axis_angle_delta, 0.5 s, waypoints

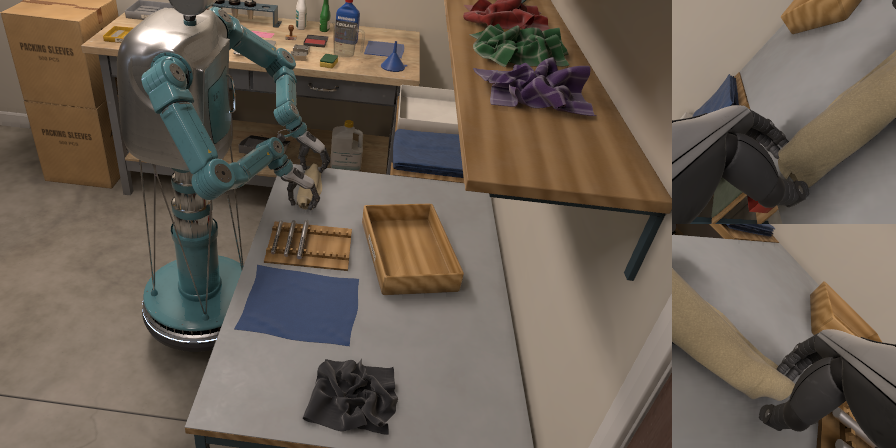R 424 -108 824, 0 0 -100, 100 0 0, 44, tips 15 17 124, 21 76 125, 4 76 125. L 423 123 824, 0 0 -100, -100 0 0, 44, tips 16 -17 124, 21 -76 125, 4 -76 126. Base. Camera 683 -1730 1960, -7 80 -59, 99 13 6

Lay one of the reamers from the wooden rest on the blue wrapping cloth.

right position: 0.4 -0.9 5.8; gripper: 4.4; thumb: 0.0 -0.1 0.0; index: 0.0 0.0 0.0; middle: 0.0 0.0 0.0
left position: 0.4 0.7 5.8; gripper: 4.4; thumb: 0.0 0.0 0.0; index: 0.0 0.0 0.0; middle: 0.0 0.0 0.0
base: 0.0 0.0 0.0
